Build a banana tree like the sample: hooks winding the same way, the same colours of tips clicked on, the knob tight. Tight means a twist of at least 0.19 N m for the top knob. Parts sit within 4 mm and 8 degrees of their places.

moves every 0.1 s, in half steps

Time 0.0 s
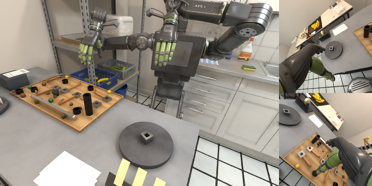C531 R447562428500600500472500404096t515488623i521606624m504606625r487607622l472604602e434560507 L526547401501600500529499596096t515512623i521394624m504394625r487393622l472396602e602504391

R502498500 L504498501
B500505494
B499518479
R508496502 L506498501 B499534461
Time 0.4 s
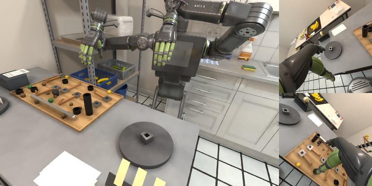C531 R447562430501600500470501405096t515488623i521606624m504606625r487607622l472604602e437560510 L525548402502600500531499595096t515512623i521394624m504394625r487393622l472396602e603504389

B499545448
B500548446
B500543452
B500529466
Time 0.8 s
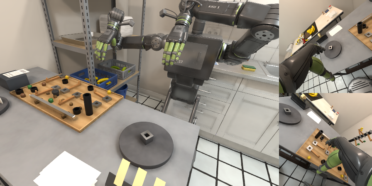C531 R464561443500600500455500411096t515488623i521606624m504606625r487607622l472604602e461559523 L536547402500600500546500589096t515512623i521394624m504394625r487393622l472396602e607504379

B500512485
hold
hold
hold
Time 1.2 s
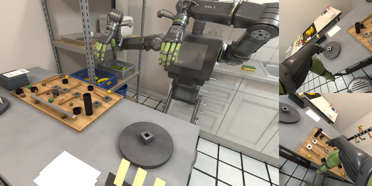C531 R461562445501600500453501412096t515488623i521606624m504606625r487607622l472604602e466561525 L532548403502600500547499588096t515512623i521394624m504394625r487393622l472396602e606504378

hold
hold
hold
hold
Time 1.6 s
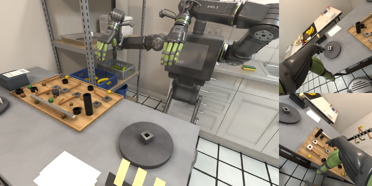C531 R463561444500600500453501411096t515488623i521606624m504606625r487607622l472604602e465560525 L535547402501600500547499588096t515512623i521394624m504394625r487393622l472396602e607504377

hold
hold
R504496501
R506486499e500492500 L506488499e500490500
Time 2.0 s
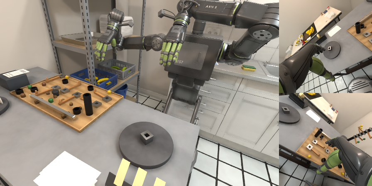C531 R462562445501600500453501412096t515488623i521606624m504606625r487607622l472604602e465560525 L534547403501600500547499588096t515512623i521394624m504394625r487393622l472396602e607504377

R504470499e500476500 L506472499e498474502
R502456500e500462500 L504456501e498460502
R502448500e500454500 L502448500e497454504
R502448500e500454500 L502450500e497454504
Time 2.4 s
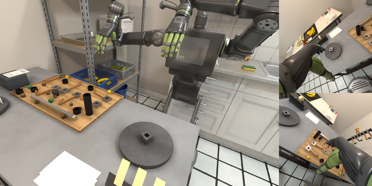C531 R462553445501600500453501412096t515488623i521606624m504606625r487607622l472604602e465552525 L534539403501600500547499588096t515512623i521394624m504394625r487393622l472396602e607496377

R504452501e500456500 L502452500e498456502
R504456501e500462500 L504456501e498458502
R504466501e502472500 L504466503e496462499
R502482500e504486501 Le496476499
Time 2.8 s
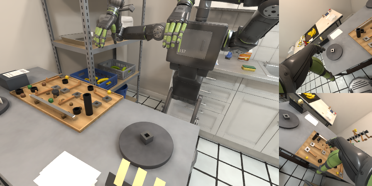C531 R462544445501600500453501412096t515488623i521606624m504606625r487607622l472604602e465543525 L534529403501600500547499588096t515512623i521394624m504394625r487393622l472396602e607487377

L502496500
hold
hold
hold
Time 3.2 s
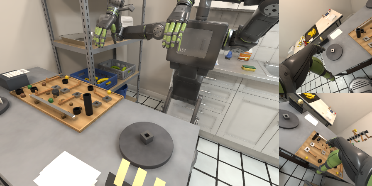C531 R462544445501600500453501412096t515488623i521606624m504606625r487607622l472604602e465542525 L534530403501600500547499588096t515512623i521394624m504394625r487393622l472396602e607486377

hold
Ri499500500m500496500
Ri497500500m500476497r500484501l500495502
Ri496500500m501450480r500456492l502471507
Ri495500500m502446456r502438465l506442491
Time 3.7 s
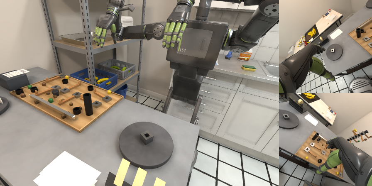C531 R462544445501600500453501412089t515488623i518605624m504578620r487586622l472594606e465542525 L534530402501600500547499588096t515512623i521394624m504394625r487393622l472396602e607486377

Rm502467457r503453448l507442463
Rm501488474l505468455
Rr501497481l501493468
Rm500499495r500500495l500500490
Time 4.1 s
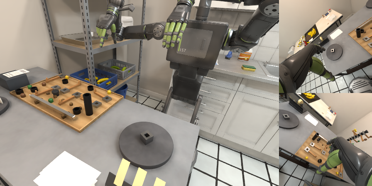C531 R462544445501600500453501412072t515488623i515605624m506544579r490539572l479538568e465542525 L534530402501600500547499588096t515512623i521394624m504394625r487393622l472396602e607486377

Rr500501495l500501495
Rr500500498l501500498
Rr500500498
Rr500500499l500500499
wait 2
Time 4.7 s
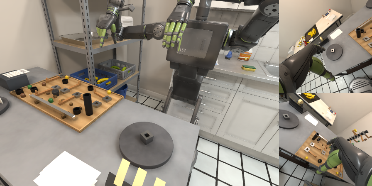C531 R462544445501600500453501412072t515488623i515605624m506544574r490540566l479539560e465542525 L534530402501600500547499588096t515512623i521394624m504394625r487393622l472396602e607486377

hold
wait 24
Re498514489
hold
R500500500500502500500t500509502i500485502e499518487 L508502502t500491501i500509501m500509500r500510500l500507504
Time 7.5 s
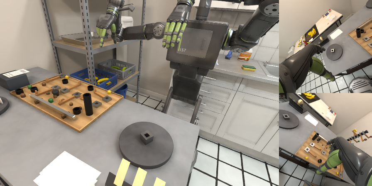C531 R462544445501600500453501412071t515488623i515605624m506544574r490540566l479539560e465544524 L534530403501600500547499588096t515512623i521395624m504394625r487393622l472396602e607486377

R489506502500504500500t500512502i500483502 L516510501502500498500t500489501i500512501m500512500r500512500l500509505e510490502
R473514501500510502500t500513501i500485501 L527524499505498495500t500486501i500513501m500512500r500512500l501509504e520488502
R455528499500518502500t500510500i500489500 L541540500510496492500t500488500i500511500m500512500r500512500l501510504e522504490
R437538497500524500500t500509500i500489500 L555556499512494490500t500488500i500511500m500512500r500512500l500508502
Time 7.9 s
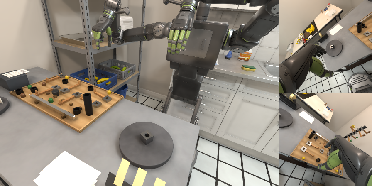C531 R454549444500600500445500417045t515504625i515584626m506544574r490540566l479539560e466548523 L541537403505600505545493589069t515495625i521412626m504411625r488411622l473409608e611485376

R421548496500528500500t500510500i500489500 L568570498515494489500t500489500i500510500m500512500r500512500l500509502
R411554494500530502500t500510500i500489500 L575578495515494485500t500489500i500504500m500502500r500505500
R409556496500532502500t500509500i500494500 L577580495517492485500t500499500i500502500m500502500r500502500l500502500
R409554496499532504500t500509500i500496500 L578580498517492485500t500490499i500507499m500505499r500502500l500503500
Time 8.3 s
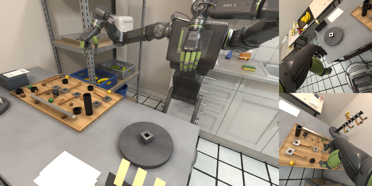C531 R437560443501600500429501429029t515514625i515573626m506544574r490540566l479539560e467552523 L554552402514598516540480589052t515485625i521418626m504417625r488418622l473416610e619494369

R412554492499532504500t500502499i500496499e496498491 L578580500516492483500t502471493i500518497m500512498
R416552483500532502500t501516497i502480495m500500498r500501498l500501499e489486485 L576578499515494485500t500496500i500502500m500501500
R424550470499532504500t500502500i500498500m500499500r500501500l501500500e482474478 L572576497515494487500t500511501i500494501m500498501
R432548464499532504500t501518496i502486496m500500499r500500499l501500499e481496455 L572574497515494487500t499518503
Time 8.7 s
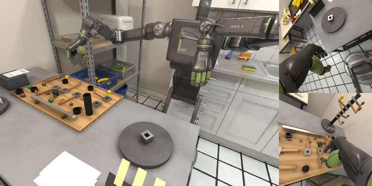C531 R417573438500600500413500450014t516525624i516563624m506543573r490541565l479539559e465549520 L573571402524592530531463588043t515480624i521423625m504421625r488420622l472418609e629506363

R436548452497530504500t499497501i499510502m500500501r500500501l500500501e488546420 L572572497515494485500
R443550437498530502500e495566395 L570574498515494485500m500499500
R445552429500532502500 L572576497515492487500
R444552427499532504500 L576580497515492487500
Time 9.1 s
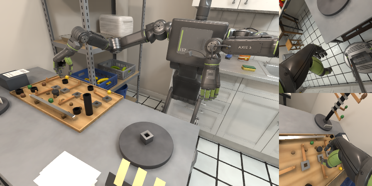C531 R403585425500600500404500471019t515523624i515570625m506544574r490540566l478539560e463559499 L588588402532585543522450584050t515485625i521421626m504420625r488420622l472418609e641517361

R447552428499532504500 L578582498515492485500
R449554430499534504500 L578580498515492485500
R457552442500530502500 L578580498517494485500
R468548457500526502500 L578582498515494485500
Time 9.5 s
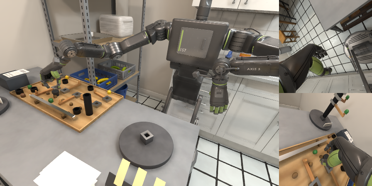C531 R392597411499600500400499494019t515523624i515571625m506544574r490540566l478539560e465561475 L605605401538574555511437577050t515486625i521421626m504420625r488420622l472418609e655530363

R481538474499520504500 L578582498515492485500
R493526486499512504500 L578582498515492485500
R499512496 L573584501515494487500
L568586506513494488500
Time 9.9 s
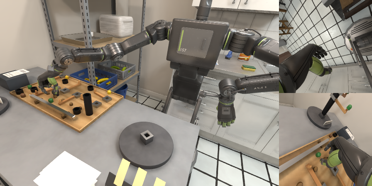C531 R390602408498600500400498501019t515523624i515571625m506544574r490540566l478539560e467560466 L619621401542564564501429570050t515486625i521421626m504420625r488420622l472418609e666538368

L557590512510494490500
L545594518507496493500e493540505
L536598526505498495500e485552505
L526600532
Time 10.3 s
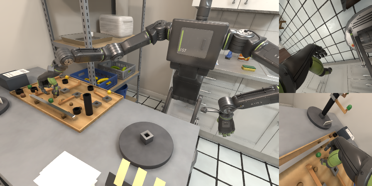C531 R390603408498600500400498501019t515523624i515571625m506544574r490540566l478539560e467561466 L631644406544556570494424564050t515486625i521421626m504420625r488420622l472418609e666548370

L521600537500498498500
L521602537500498498500e481574523
L521602535e484574529
L523602535502500498500
